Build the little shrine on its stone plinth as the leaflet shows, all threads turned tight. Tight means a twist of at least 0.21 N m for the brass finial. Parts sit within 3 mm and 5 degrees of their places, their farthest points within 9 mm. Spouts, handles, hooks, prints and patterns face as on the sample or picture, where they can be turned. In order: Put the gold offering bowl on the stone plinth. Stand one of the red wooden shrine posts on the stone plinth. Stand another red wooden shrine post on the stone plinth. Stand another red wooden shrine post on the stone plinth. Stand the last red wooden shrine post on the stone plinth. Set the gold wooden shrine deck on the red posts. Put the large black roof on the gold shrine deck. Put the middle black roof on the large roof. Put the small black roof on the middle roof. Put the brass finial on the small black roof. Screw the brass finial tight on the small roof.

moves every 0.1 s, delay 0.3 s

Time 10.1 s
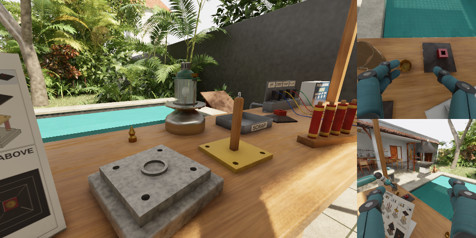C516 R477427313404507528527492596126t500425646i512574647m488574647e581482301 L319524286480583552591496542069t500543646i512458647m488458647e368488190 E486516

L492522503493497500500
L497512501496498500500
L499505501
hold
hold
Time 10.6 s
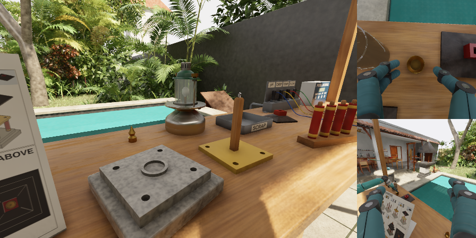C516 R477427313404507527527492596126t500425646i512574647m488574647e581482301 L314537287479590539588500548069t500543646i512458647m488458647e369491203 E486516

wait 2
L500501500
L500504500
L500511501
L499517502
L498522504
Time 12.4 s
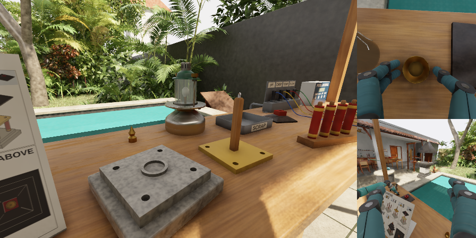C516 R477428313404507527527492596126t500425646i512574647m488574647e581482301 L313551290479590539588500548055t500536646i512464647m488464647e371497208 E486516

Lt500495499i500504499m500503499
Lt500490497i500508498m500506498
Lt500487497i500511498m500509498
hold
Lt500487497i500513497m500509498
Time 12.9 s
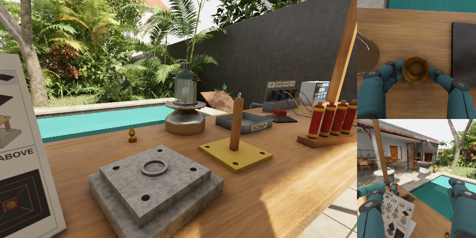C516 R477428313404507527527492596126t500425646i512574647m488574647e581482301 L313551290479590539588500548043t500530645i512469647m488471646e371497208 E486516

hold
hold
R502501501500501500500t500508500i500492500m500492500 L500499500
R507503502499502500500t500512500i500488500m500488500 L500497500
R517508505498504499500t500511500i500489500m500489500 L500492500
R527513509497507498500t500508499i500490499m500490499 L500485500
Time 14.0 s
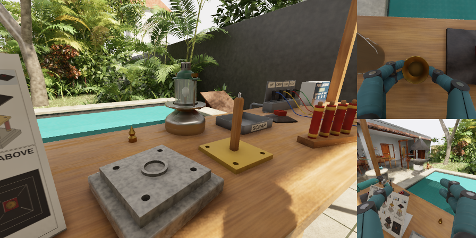C516 R493436318409511541541496591093t500442646i512552647m488552647e595486296 L313541290479589540589500546042t500530645i512469646m488472646e370492207 E486516

R544527515495513497500t500508500i500488500m500488500 L518449503500508500500
R543527515495513498500t500509500i500488500m500488500 L524452504500508500500
R543527515495513498500t500509500i500489500m500489500 L529453504500508499500
R543528515495512497500t500509500i500495500m500495500 L533456505500508499500
R543528515496512497500t500511500i500496500m500496500 L536459507500508500500
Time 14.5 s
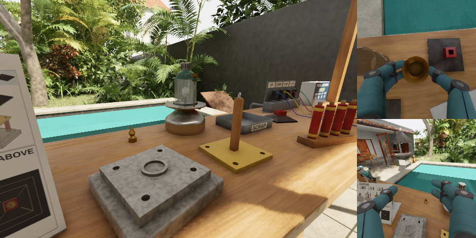C516 R517450327422519559561502579064t500454646i512535647m488535647e613494282 L322513292485589542594500533042t500530645i512469646m488472646e368481205 E486516

R543528515496513497500t500511500e518514473 L540463507500508500500e500490506
R542528515495513497500t500505499i500494499m500494499 L543466507500508500500
R542528515495513498500t500503500i500499500m500499500 L545469508500508499500
R543528516495513498500t500502500 L547472509499509499500
R543528516495513497500i500502500m500502500 L549475509499509500500
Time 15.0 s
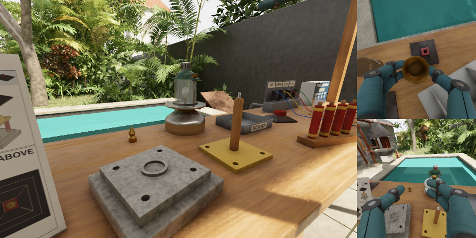C516 R541466335438528573577505563042t500468646i512527647m488527647e625501267 L342492295491589544598500519042t500530645i512469646m488472646e368475207 E486516

R542528516495513497500 L550477509500508500500
R542528516495513497500t500501500 L551481509500508499500e503491513
R542529516495513497500 L553483510500508499500e504490514
R542529516496513498500 L553486510500508500500e505487515
R541528516496513498500 L553488509500509500500e506490517
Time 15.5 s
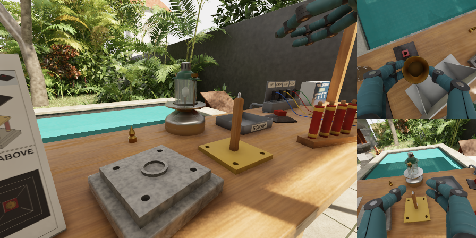C516 R566483345461539583591506540040t500471646i512528647m488528647e631506255 L371478301499590544600500503042t500530645i512469646m488472646e369470213 E486516

R541530517495513497500 L554491509500509499500e506491517
R541530517495513497500 L554494510500508499500e508491520
R540530517495513498500 L554496510500508499500e510494524
R539530518495512498500 L554498510500508499500
R539533519495512497500 L554502510500508500500
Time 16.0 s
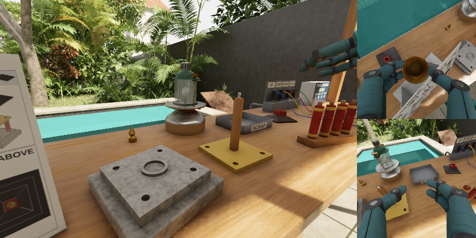C516 R589499354483547587598505517040t500471646i512528647m488528647e632510248 L401472306505590544599500487042t500530645i512469646m488472646e373464223 E486516

R537530519496512497500e494508504 L554502510501508500500e514494525
R531529518496512498500 L555506510500509499500e515494524
R525525516497510498500 L554509510500509499500
R516517511498507499500 L553512510500508499500
R508510506 L552516510500508500500
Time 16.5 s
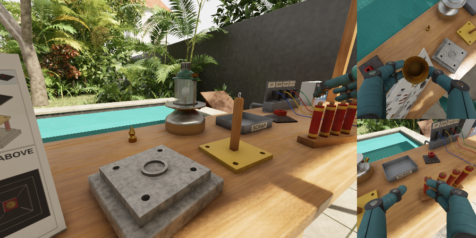C516 R609515364503555584600501495040t500471646i512528647m488528647e629514249 L430474311513590543596500472042t500530645i512469646m488472646e380462237 E486516

L552518509500508500500
R501500500500501499500 L550522509500508499500
L547526509501508499500
R499500500 L545530509501508500500
L542534508500508500500
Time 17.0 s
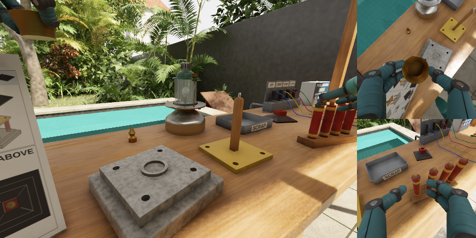C516 R612519366508556583600500490040t500471646i512528647m488528647e628515251 L458484316519590540591499458042t500530645i512469646m488472646e392466253 E486516

L539538507500508500500
L534542507500508499500
L529545506500509499500
L523549505500509500500
L519550504501508500500
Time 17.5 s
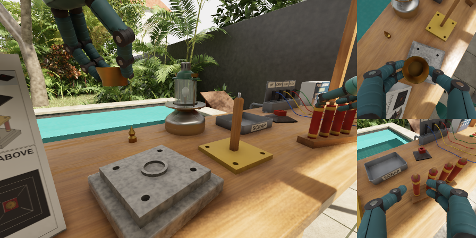C516 R612519366508556583600500490040t500471646i512528647m488528647e628515251 L478502319524589538584500446042t500530645i512469646m488472646e403476262 E486516

L513547502501507500500
L507543501500506500500
L503530501500504500500
L501517500500502499500
L500506500
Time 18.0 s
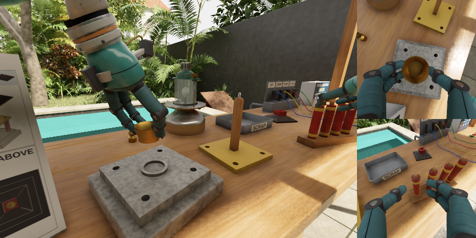C516 R612519366508556583600500490040t500471646i512528647m488528647e628515251 L487527321529589534576500435042t500530645i512469646m488472646e408490262 E486516

L500502500500500500500
hold
hold
hold
L500500500
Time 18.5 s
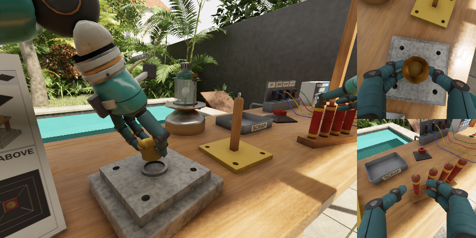C516 R612519366508556583600500490040t500471646i512528647m488528647e628515251 L488532321530589533575500433042t500530645i512469646m488472646e408492261 E486516

L500501500
L501503499500500501500
L502506498499500501500
L503507498499500501500
L503509498499500501500
L502508498
L500508499500500501500
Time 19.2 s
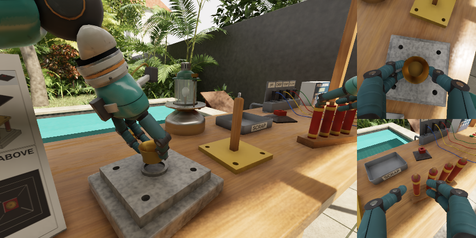C516 R612519366508556583600500490040t500471646i512528647m488528647e628515251 L488534321529590532575500433042t500530645i512469646m488472646e409493262 E486516

L500506500
L500505500
L500503500
hold
hold
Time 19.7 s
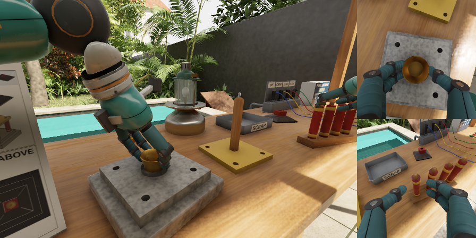C516 R612519366508556583600500490040t500471646i512528647m488528647e628515251 L489538320528590532575501433042t500530645i512469646m488472646e409495261 E486516

L500501500t500491498i500509499m500507499
Lt500497500i500503500m500502500
Lt500501500i500499500m500499500
Lt500502500i500498500m500498500
Lt500503500i500497500m500497500
Lt500504500i500496500m500496500
Lt500508500i500493500m500491500
Lt500507500
Lt500505500m500494500
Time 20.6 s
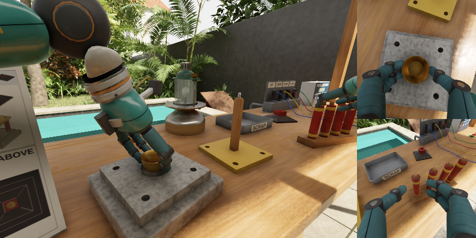C516 R612519366508556583600500490040t500471646i512528647m488528647e628515251 L489539320528590532575501433049t500533645i512466647m488469646e409495261 E486516

hold
hold
Lt500501500
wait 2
R500501501
R500503503
R500507508
R501512512t500503500i500497500m500497500
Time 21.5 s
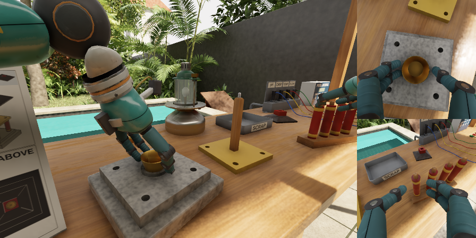C516 R612519366508556583600500490040t500471646i512528647m488528647e628515251 L489539320528590532575501433063t500541645i512460647m488461646e409495261 E486516

R501516515t500504499
R501519516t500502500
R501516513t500504499i500497499m500497499
R501512509t500500501i500499500m500499500
R501507505t500499500
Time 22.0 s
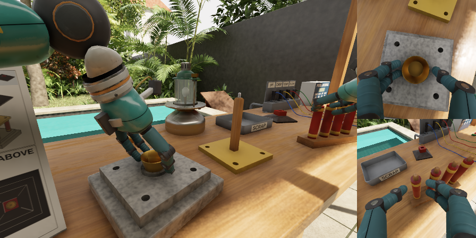C516 R613525372508556583600500490035t500474645i512526647m488526647e625516255 L489539320528590532575501433063t500541645i512460647m488461646e409495261 E486516

R500503503t500499500
R500501501
hold
Rt500504500i500496500m500496500
Rt500511500i500488500m500488500
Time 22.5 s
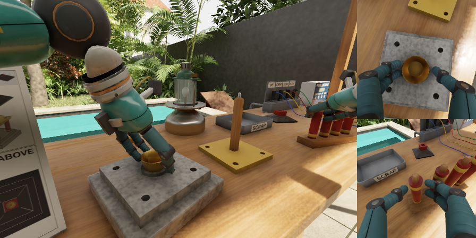C516 R613530376508556583600500490034t500474645i512525646m488525646e623517256 L489539320528590532575501433063t500541645i512460647m488461646e409495261 E486516

Rt500511500i500488500m500488500
Rt500502499i500498499m500498499
Rt500508496i500496497m500494497
Rt500517492i500490495m500488494
Rt500521490i500485494m500484493
Rt500520491m500484494
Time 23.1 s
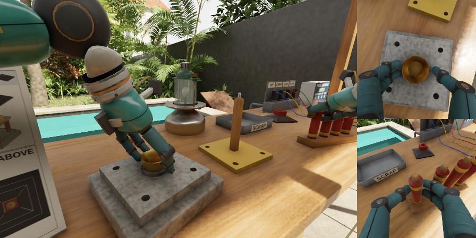C516 R613530376508556583600500490020t500480646i512517647m488518647e623517256 L489539320528590532575501433063t500541645i512460647m488461646e409495261 E486516

hold
hold
R500499500 L500498500
R500497500m500483494 L499496499
R500491500 L498490498
R498486500500499500500 L497485496e497496500
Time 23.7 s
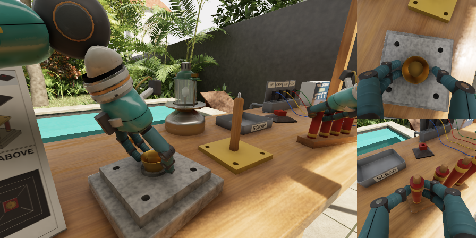C516 R613530376508556583600500490017t500483644i512516645m488517646e623517256 L489538320528590532575501433063t500541645i512460647m488461646e409495261 E486516

R494478498500497500500 L496478495
R487473495500495500500e505490503 L494475493
R476470490500492500500e504491502 L492470492501501499500
R466473486500489500500e504492501 L489470489502501497500
R458478483500488500500e503494501 L483467485504502495500
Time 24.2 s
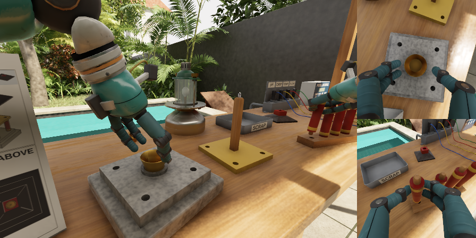C516 R609519374504556583600500496017t500483644i512516645m488517646e625513258 L486528317528590532574501433063t500541645i512460647m488461646e407491261 E486516

R452483481500487500500e501497502 L476466480506503493500
R450486480500487500500e499499503 L471467477508503492500
R450489480500487500500 L467469474509503491500
R450492480500487500500 L465470472509504490500
R450493480499487500500 L464471472509504490500
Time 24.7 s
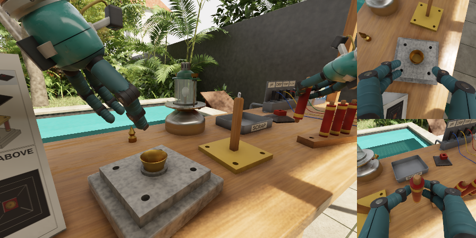C516 R584509364485556582598499518017t500483644i512516645m488517646e626511258 L475510308540582541572500430063t500541645i512460647m488461646e392486251 E486516

R450493480499487501500e492502510 L464473472508504491500
R449495480500487501500e489504512 L463474471508504491500
R449496480500487500500e488503513 L463475472509504491500
R449497480500487500500e487502515 L464476473509504491500
R450496481500487500500e485502516 L470479477507503492500e491499445
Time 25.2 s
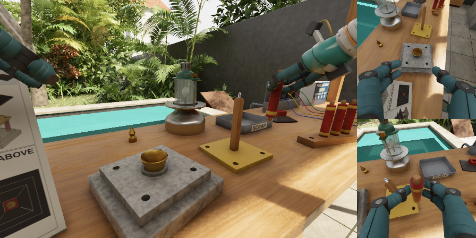C516 R559506354468556577592500539017t500483644i512516645m488517646e623512263 L457495294555568549567499426063t500541645i512460647m488461646e372483221 E486516

R450499481499486500500e482504517 L476485482505503494500
R450498481500486500500 L484490489504502496500
R449500480500487500500 L492496494
R448501480500487500500 L497498498
R449501481500487501500
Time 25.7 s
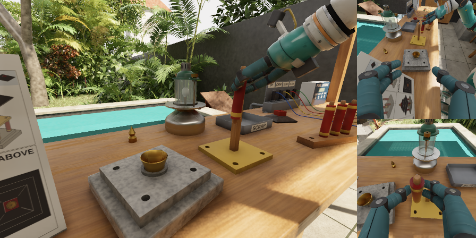C516 R529504342449556565578499562017t500483644i512516645m488517646e614513272 L442485283566553554563500422063t500541645i512460647m488461646e367483194 E486516

R450502481500487501500e471507516
R450503481500487500500e469507516 L500501500500500499500
R449505480500487500500e468506515
R449507480500487500500e468505513 L500500500
R450511481500487500500e468506509
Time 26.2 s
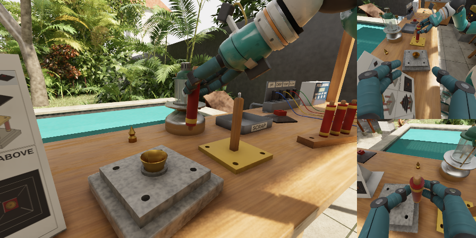C516 R503505333436556553563499578017t500483644i512516645m488517646e599515281 L442485283566553554563500422063t500541645i512460647m488461646e367484193 E486516

R453514482500487500500e470507506
R459517484500488500500
R467519487500490501500
R479515492500493501500
R490511496499496500500
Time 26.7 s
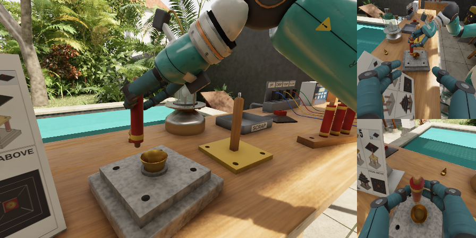C516 R475513322425556535542499591017t500483644i512516645m488517646e583519286 L442485283566553554563500422063t500541645i512460647m488461646e367484194 E486516

R496505499
R499501500500499500500
R500500500
hold
Rt500519492i500487496m500482493
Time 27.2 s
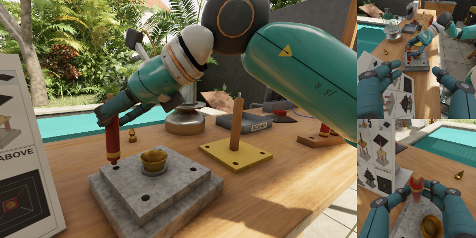C516 R471517320423556531536499593017t500483644i512516645m488517646e580520286 L442485283566553554563500422063t500541645i512460647m488461646e367484193 E486516

hold
hold
hold
R499501501500500499500
R498503503501500498500
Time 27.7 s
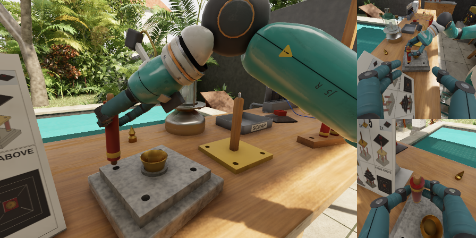C516 R471517320423556531536499593017t500483644i512516646m488517646e580521286 L442485283566553554563500422063t500541645i512460647m488461646e367484193 E486516

R497505504501500497500
R497507503500500497500
R498508502500500497500
R499510502
R499510501
R500511499
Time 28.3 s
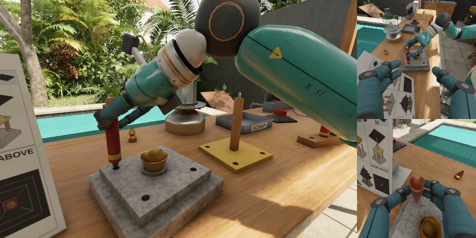C516 R470519321425559531536497593016t500483644i512516646m488517646e578520287 L442485283566553554563500422063t500541645i512460647m488461646e367484193 E486516

R501513499
R501513500
R500513501
hold
R501507500
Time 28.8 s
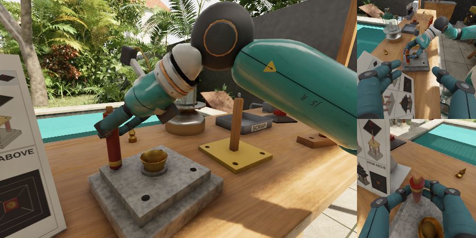C516 R470524322426559531536496593016t500483644i512516646m488517646e579521285 L442485283566553554563500422063t500541645i512460647m488461646e367484194 E486516

R501505500
R501502500
R501501500
hold
R501501500
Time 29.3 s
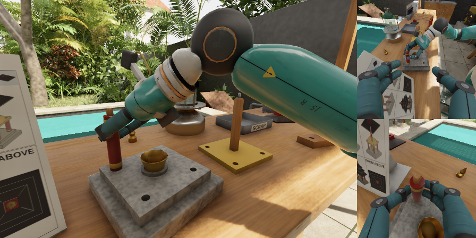C516 R470524322426559531536496593016t500483644i512516646m488517646e578521285 L442485283566553553563500422063t500541645i512460647m488461646e367484194 E486516

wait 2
R500501500t500509497i500493498m500491497
Rt500501500i500499500m500499500
Rt500499500i500501500m500501500
Rt500498500i500503500m500503500
R500501500t500497500i500504500m500503500
Rt500494500i500507500m500506500
Rt500494500
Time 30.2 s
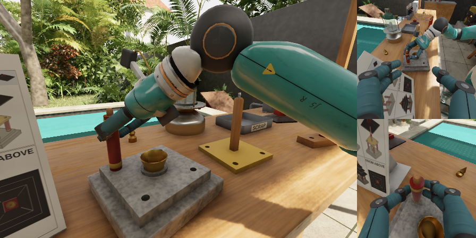C516 R470524322426560531536496593022t500480645i512518646m488520646e578521286 L442485283566553554563500422063t500541645i512460647m488461646e367484193 E486516

Ri500505500
hold
hold
hold
hold
R501499500
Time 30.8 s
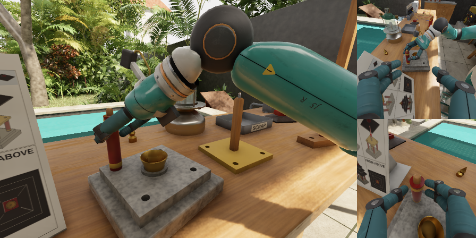C516 R470524322426560531536496593034t500474645i512526647m488525646e578521285 L442485283566553554563500422063t500541645i512460647m488461646e367484193 E486516

R502497499
R506491497
R511486496500501500500t500497500i500502500m500503500
R519481497500502500500e511496500
R526480498500504500500i500502500e517495499
R536482502500508500500e525495495
R545486507500511500500e532495491
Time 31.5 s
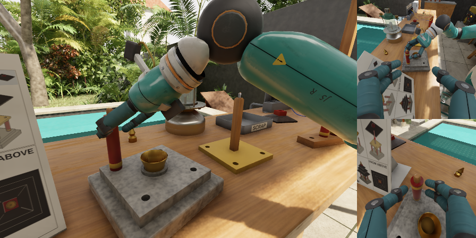C516 R473519320426560532537496593037t500473645i512526647m488527646e582519286 L442485283566553554563500422063t500541645i512460647m488461646e367484193 E486516

R551490511501513501500e536497487
R552494513500513501500e537498484
R553496514500513501500
R552496515501514500500
R552498515500514500500
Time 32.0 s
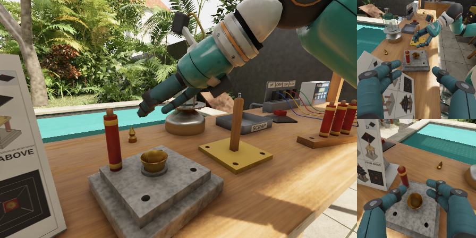C516 R499511325434559546555497583040t500471645i512528647m488528646e599517280 L442485283566553553563500422063t500541645i512460647m488461646e367484194 E486516

R552498516500514500500
R552500517501514500500e528497475
R552500517501514501500e524498474
R552500517500514501500e523497475
R552501517500514500500e520496477
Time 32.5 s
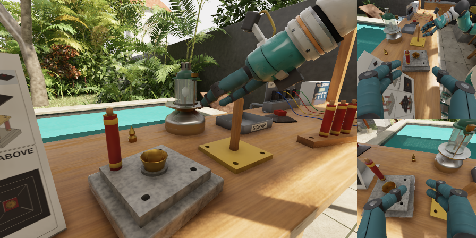C516 R525509332446558561573496569040t500471645i512528647m488528646e616514268 L442485283566553554563500422063t500541645i512460647m488461646e367484193 E486516

R552502518500513500500e517497478
R552501518501514500500
R552502518501514500500
R551502518500514500500
R552503519500514501500
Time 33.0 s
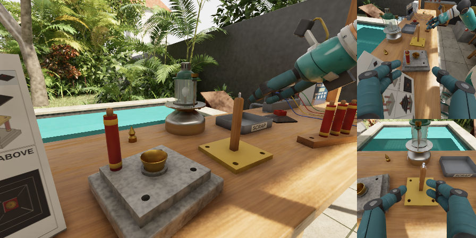C516 R556510343464557574589497546040t500471645i512528647m488528646e627513256 L442485283566553554563500422063t500541645i512460647m488461646e367484193 E486516

R551503519501514501500e504502489
R552504519501514500500e502503492
R551504520500514500500
R551505521500514500500
R550505521501514500500
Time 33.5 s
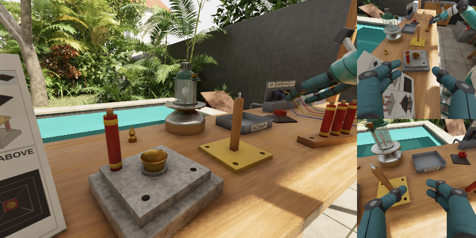C516 R582511352480556581597498525040t500471645i512528647m488528646e631512249 L442485283566553554563500422063t500541645i512460647m488461646e367484193 E486516

R550507521501514500500
R547508522501514501500e495503507
R542510522501513501500e493504510
R535512520500511500500e493503511
R523509514500508500500
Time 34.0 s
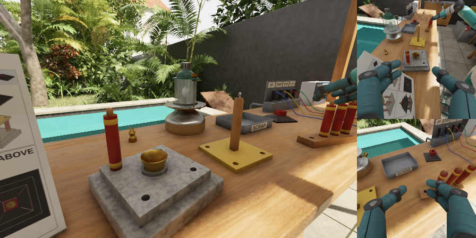C516 R612515365503555583600500497040t500471645i512528647m488528646e631511250 L442485283566553554563500422063t500541645i512460647m488461646e367484194 E486516

R512506508
R505502503500502500500
R502501501
hold
hold
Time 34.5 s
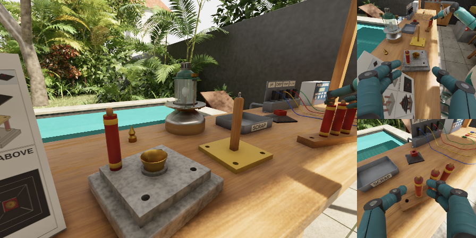C516 R623519371512555583599500485040t500471645i512528647m488528646e628512253 L442485283566553554563500422063t500541645i512460647m488461646e367484193 E486516

hold
R500501500
R500503502t500503501i500497500m500497500
R502509505t500503500
R503514508t500502500
R503518512t500505499i500496499m500496499
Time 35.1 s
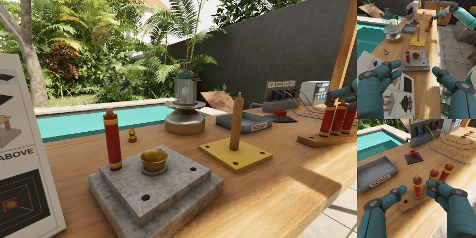C516 R624519372513555582599500484039t500472645i512527647m488528646e628512254 L442485283566553554563500422063t500541645i512460647m488461646e367484194 E486516

R503519513t500500501i500499500m500499500
R502516512t500499500
R501511509i500501500
R501506505t500499500i500501500
R500503502
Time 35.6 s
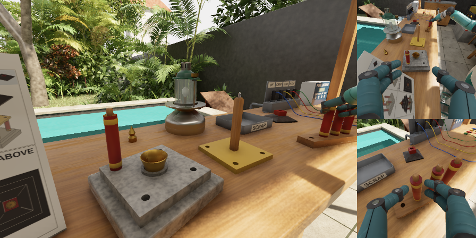C516 R625528378513555582599500484033t500475646i512524646m488524646e625514257 L442485283566553554563500422063t500541645i512460647m488461646e367484193 E486516

hold
hold
R501500500t500504500i500496500m500497500
Rt500512500i500488500m500489500
Rt500512500m500489500
R500500500t500503500i500499500m500499500
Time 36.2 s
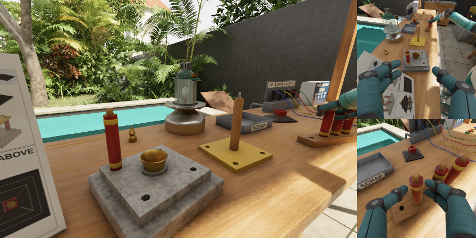C516 R625530379513555582599500484034t500474645i512525646m488525646e624515258 L442485283566553554563500422063t500541645i512460647m488461646e367484194 E486516

Rt500506497i500496498m500496498
Rt500515493i500489495m500489495
Rt500521489i500483493m500483493
Rt500520491
Rt500520491i500484494m500483494
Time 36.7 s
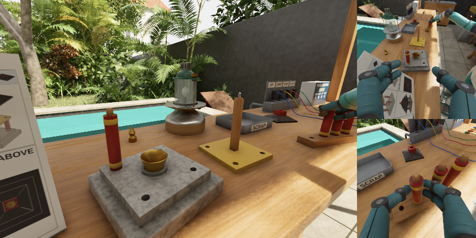C516 R625530379513555582599500484019t500482645i512518646m488518646e624515258 L442485283566553554563500422063t500541645i512460647m488461646e367484194 E486516

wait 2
R500499500
R500497500
R500492500
R499486498501499500500
R495480492501497500500e506495496
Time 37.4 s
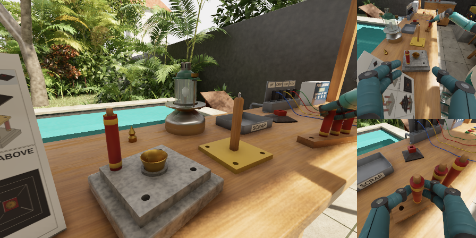C516 R625529379513555582599500484017t500484644i512516646m488518646e624515258 L442485283566553554563500422063t500541645i512460647m488461646e367484194 E486516

R490477485500495500500e509495491
R480477477500493500500
R469481472500490500500
R460484471500488500500
R455488473500487500500
